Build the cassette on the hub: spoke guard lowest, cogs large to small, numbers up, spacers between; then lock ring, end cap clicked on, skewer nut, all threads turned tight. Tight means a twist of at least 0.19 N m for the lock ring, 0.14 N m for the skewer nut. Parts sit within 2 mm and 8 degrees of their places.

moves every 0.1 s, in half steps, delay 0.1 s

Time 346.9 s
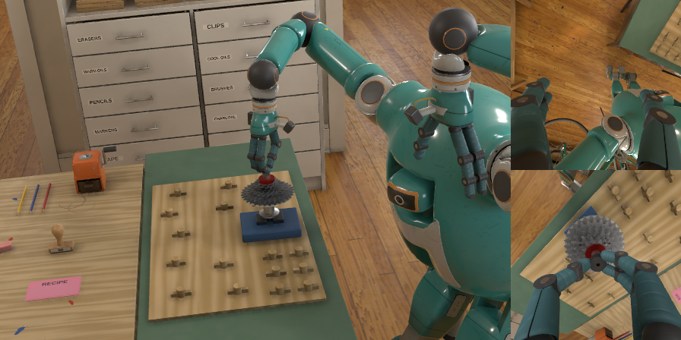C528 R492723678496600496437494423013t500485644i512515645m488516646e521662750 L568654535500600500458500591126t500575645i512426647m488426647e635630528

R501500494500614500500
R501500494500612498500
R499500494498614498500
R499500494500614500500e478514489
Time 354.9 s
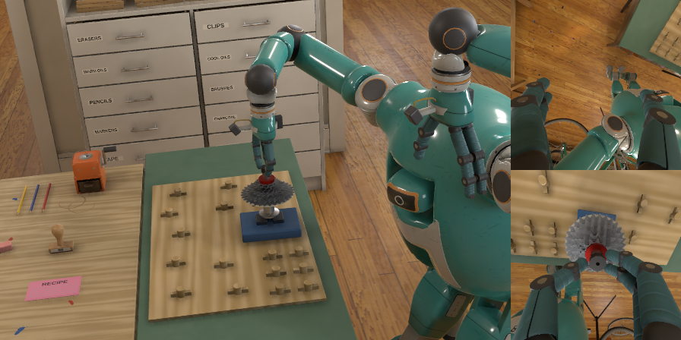C528 R491723677498600505466494594025t500479645i512522647m488520646e511669745 L568654535500600500458500591126t500575645i512426647m488426647e635630528

R501500504500382500500
R502500502500382502500t500499500
R502498502500382502500
R501500504500384500500
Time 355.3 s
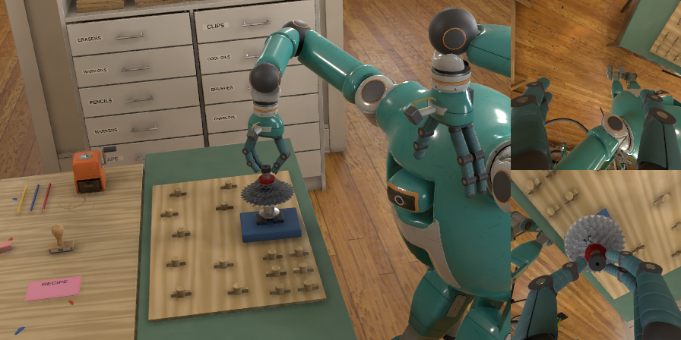C528 R491723677494600502405494532027t500478645i512522647m488521646e515667747 L568654535500600500458500591126t500575645i512426647m488426647e635630528

R499500504500382500500
R497500504500382500500
R497500504500382502500
R498500502500382502500
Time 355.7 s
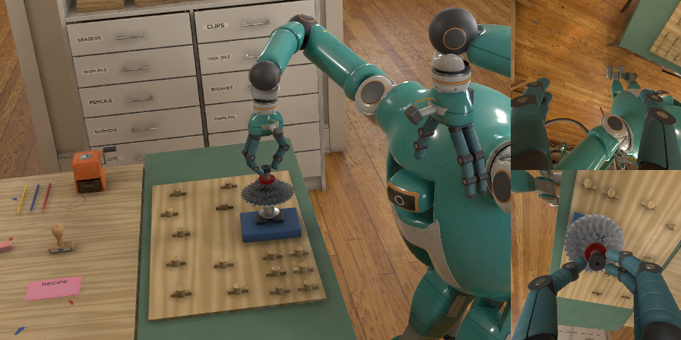C528 R491723678495600497416494446027t500477645i512522647m488522646e519663749 L568654535500600500458500591126t500575645i512426647m488426647e635630528

R498500502500382500500
R496500501500382500500
R496500501500382500500
R498500500500382500500
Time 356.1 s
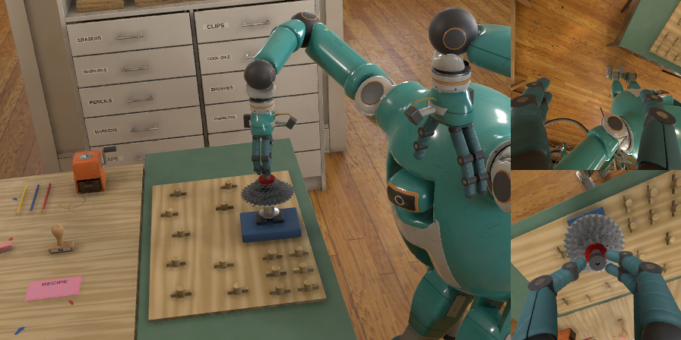C528 R491723678500600494490494401027t500477645i512522647m488522646e521662750 L568654535500600500458500591126t500575645i512426647m488426647e635630528

R498500500500384502500
R496500497500382502500
R498500498500382500500
R498500498500382500500e478514489
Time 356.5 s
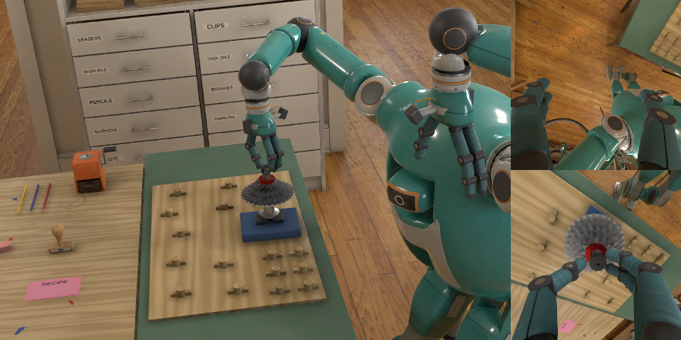C528 R490723678504600496572494431027t500477645i512522647m488522646e518665749 L568654535500600500458500591126t500575645i512426647m488426647e635630528

R499500496500382502500
R501500496500384502500
R503502496500384500500
R501500496500382502500
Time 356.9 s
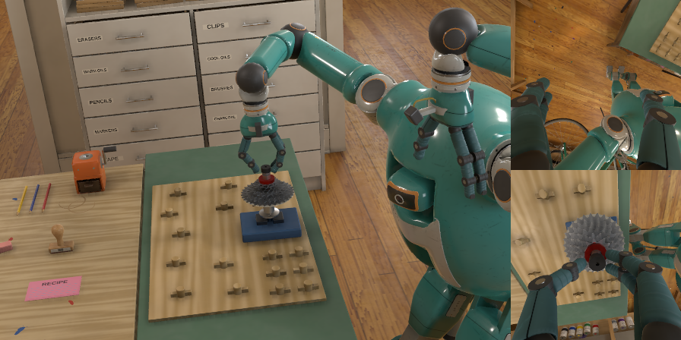C528 R490723677506600501599494512027t500477645i512522647m488522646e513668747 L568654535500600500458500591126t500575645i512426647m488426647e635629528

R501500496500384502500t500502500i500497500m500498500
R502500498500406500500t500509500i500495500m500495500
R502500500500434500500t500506500i500495500e498498498
R500500500500464502500i500495500m500495500
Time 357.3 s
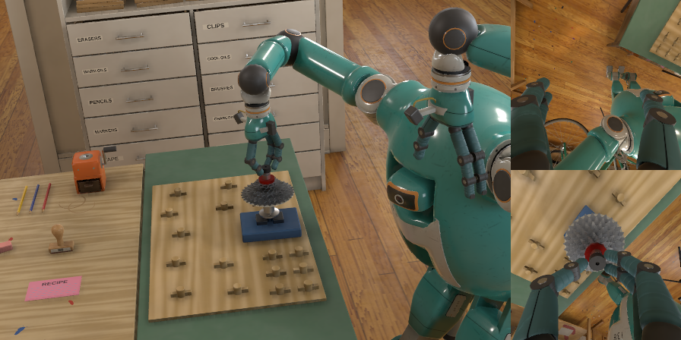C528 R491723677504600505562494578020t500482645i512519647m488519646e510672745 L568654535500600500458500591126t500575645i512426647m488426647e635629528

R500500500500488500500t500499500i500499500m500495500
R500500500500498500500t500501500i500499500m500500501
Rt500509497i500493497m500495498
R500500500500504500500t500518493i500486495m500488495
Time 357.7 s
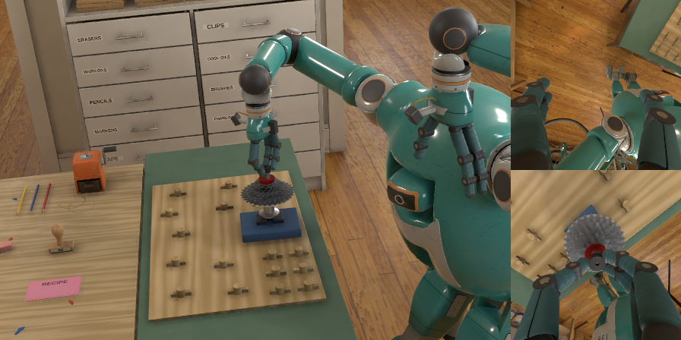C528 R491723677503600505553494584018t500482645i512518647m488516647e510671745 L568654535500600500458500591126t500575645i512426647m488426647e635630528

R500500500500542500500t500516493i500487495
R500500502500588500500t500517492i500486495m500487495
R500500502500612498500t500517492
R499500504500616498500t500519491i500485494m500486494
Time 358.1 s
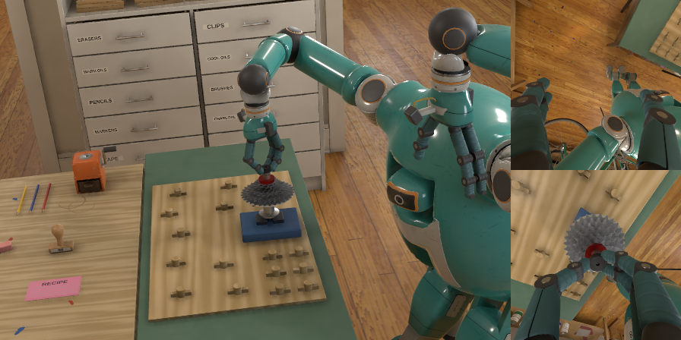C528 R490723677505600503584494553014t500485645i512515646m488515646e511670745 L568654535500600500458500591126t500575645i512426647m488426647e635630528

R499500504500618500500t500521489i500483493m500484493
R499498504500618500500t500523488i500482492m500482492
R501498504500618498500t500523488i500481492
R502498502500618498500
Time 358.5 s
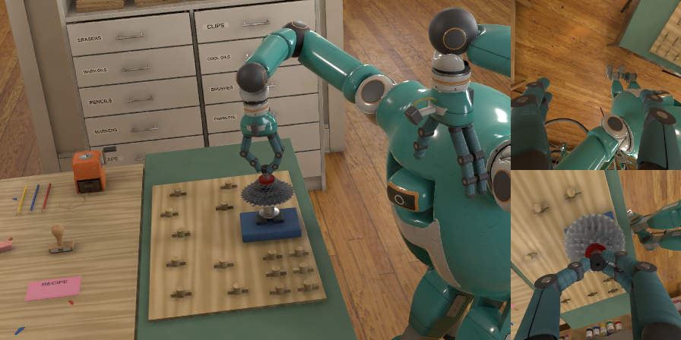C528 R490723677505600498594494467013t500485644i512515646m488515646e514667747 L568654535500600500458500591126t500575645i512426647m488426647e635630528

R502498502500618500500
R502498502500616500500
R502498500500616498500
R502498500500618498500
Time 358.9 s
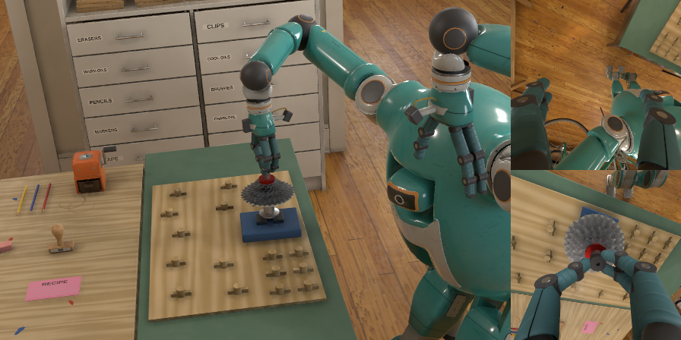C528 R491723678502600494533494406013t500485644i512515646m488515646e519664749 L568654535500600500458500591126t500575645i512426647m488426647e635630528

R502498500500618500500
R502498500500618500500
R502498498500618500500
R502498498500618500500
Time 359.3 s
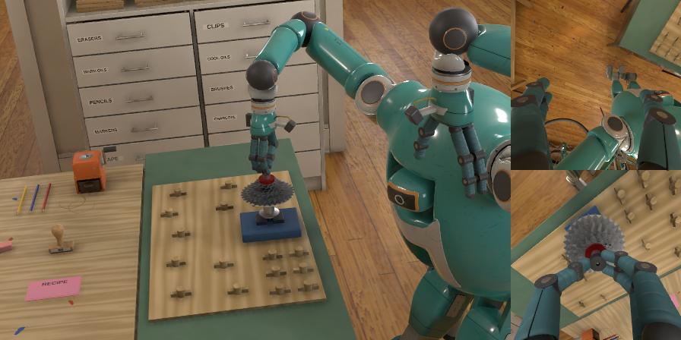C528 R491723678497600495447494415013t500485644i512515646m488515646e521662750 L568654535500600500458500591126t500575645i512426647m488426647e635630528

R500498498500618498500
R500498498500618498500
R501498496500618500500
R501498496500618500500e480512490
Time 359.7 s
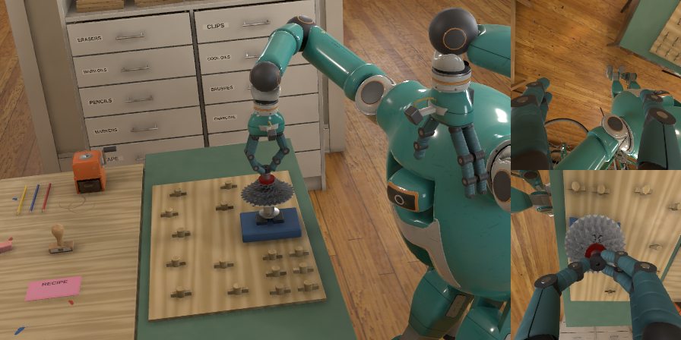C528 R492723677494600500401494489013t500485644i512515646m488515646e518664749 L568654535500600500458500591126t500575645i512426647m488426647e635630528

R498498498500618500500
R498498498500618500500
R498498498500618498500
R498498498500616498500t500520490i500484493m500484493
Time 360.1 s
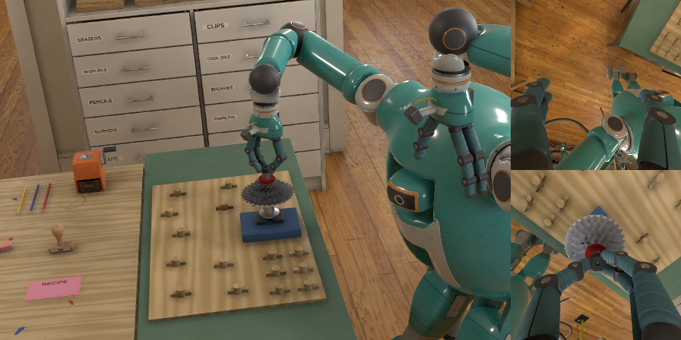C528 R491723677496600504429494571013t500485644i512515646m488515646e513667747 L568654535500600500458500591126t500575645i512426647m488426647e635630528

R498498500500596500500t500509497i500493498m500493498
R498498500500568500500t500499500i500501500m500501500
R500498500500536500500t500498500i500502500m500502500
R500500500500512500500t500498500i500503500m500503500
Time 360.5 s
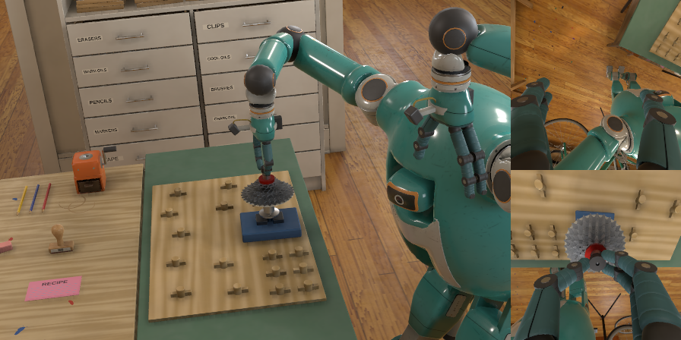C528 R491723677499600506485494599016t500483645i512517647m488516647e511669745 L568654535500600500458500591126t500575645i512426647m488426647e635630528

Rt500497500i500504500m500504500
Rt500496500i500505500m500505500
Rt500496500
R502500500500468500500t500497500i500502500m500502500
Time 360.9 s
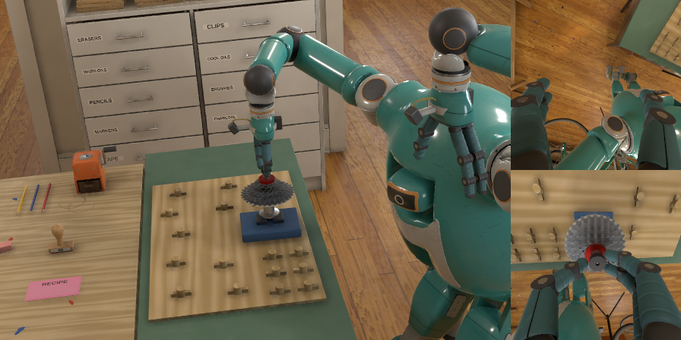C528 R491723677499600506487494599024t500479645i512521647m488521646e511669745 L568654535500600500458500591126t500575645i512426647m488426647e635630528

R502500500500420500500
R502500502500392502500
R502500502500384502500
R504500503500382500500
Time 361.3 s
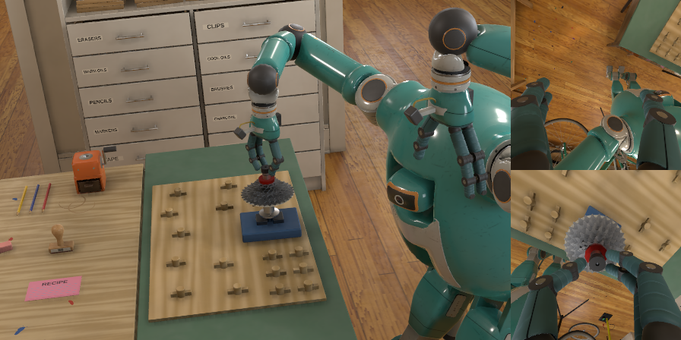C528 R491723677496600504432494573027t500477645i512522647m488522646e512669746 L568654535500600500458500591126t500575645i512426647m488426647e635630528

R502500502500382500500
R499498504500382500500
R499500504500382500500
R499500504498382500500
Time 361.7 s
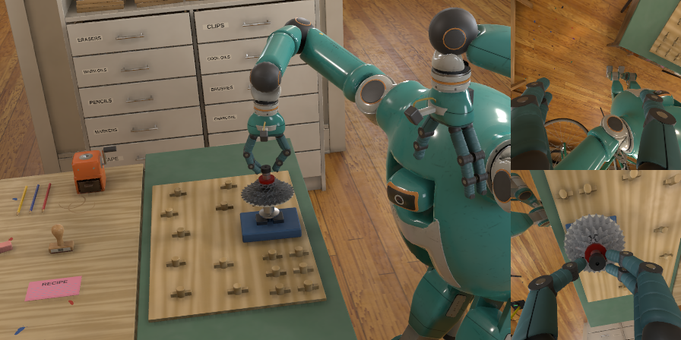C528 R491723677494600500400494492027t500477645i512522647m488522646e516665748 L568654535500600500458500591126t500575645i512426647m488426647e635630528

R499500504498382500500
R497498504500382502500
R496500501500384502500
R496500501500384502500
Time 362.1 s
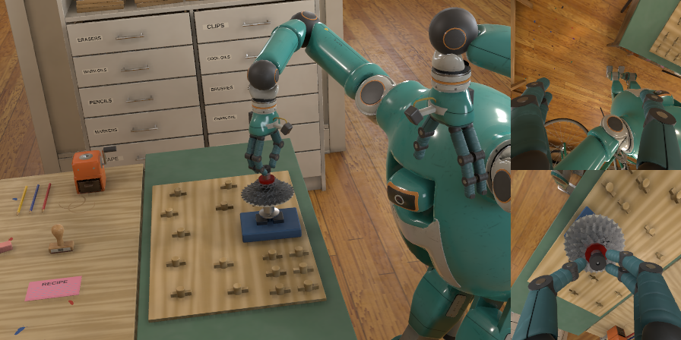C528 R491723678497600495444494417027t500477645i512522647m488522646e521662750 L568654535500600500458500591126t500575645i512426647m488426647e635630528

R498500502500382500500
R496500499500382500500
R496500497500382502500
R498500498500382502500
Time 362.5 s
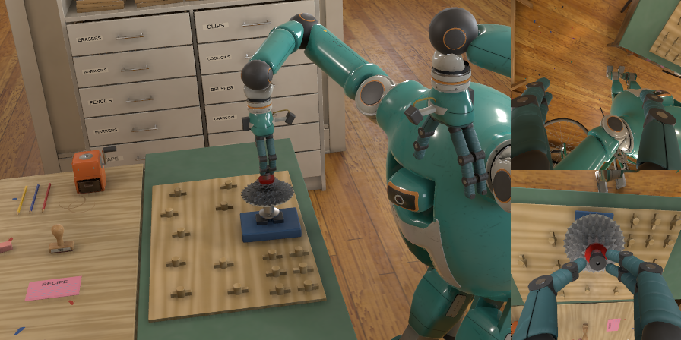C528 R491723678502600494529494405028t500477645i512522647m488522646e520663749 L568654535500600500458500591126t500575645i512426647m488426647e635630528

R498502500500382500500e481514492
R498502498500382500500
R499498496500382502500
R501500496500382502500
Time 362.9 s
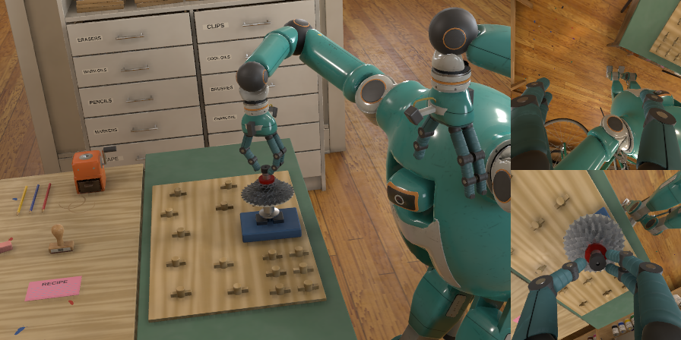C528 R490723677506600498593494464028t500477645i512522647m488522646e516666748 L568654535500600500458500591126t500575645i512426647m488426647e635630528

R501500496500382502500
R501502496500384502500
R503500496500382500500i500499500
R502500498502400500500t500504500i500495500m500495500e489506494
